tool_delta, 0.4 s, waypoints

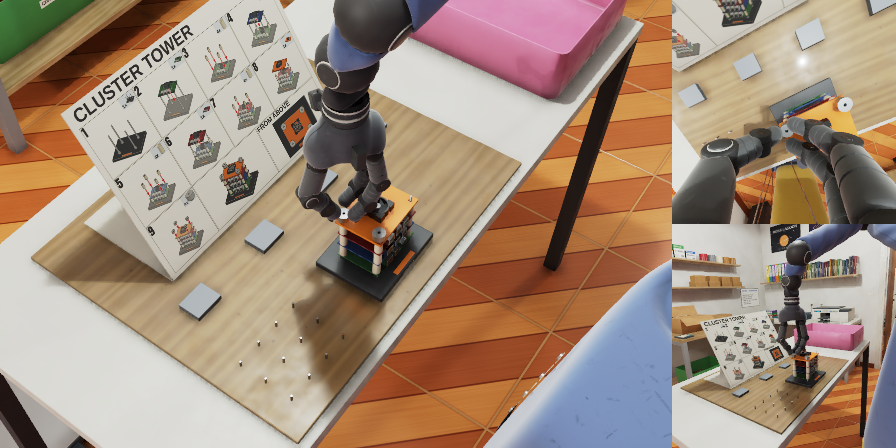R 8 942 782, -2 100 -1, 90 2 43, 4, tips 0 -14 176, 15 13 178, -15 13 178. Camera 1088, 0 78 62, 100 0 0

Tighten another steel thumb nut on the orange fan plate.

R497501499500498409499t500500500i500500500m500500500
